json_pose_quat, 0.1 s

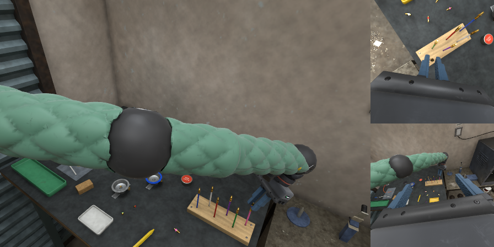R 637 -120 560, 53 78 -34, 83 -55 5, 110. L 954 257 138, -49 -7 -87, -15 99 0, 15. Camera 648 -154 727, 12 83 -54, 99 -11 6
{"right": {"position": [0.637, -0.120, 0.560], "rotation": [0.255, -0.715, -0.401, -0.513], "gripper": 0.110}, "left": {"position": [0.954, 0.257, 0.138], "rotation": [0.258, 0.074, -0.963, 0.019], "gripper": 0.015}}

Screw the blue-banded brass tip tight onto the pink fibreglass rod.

{"right": {"rotation": [0.256, -0.714, -0.401, -0.514]}, "left": {"position": [0.952, 0.258, 0.139], "rotation": [0.243, 0.308, -0.916, 0.081]}}
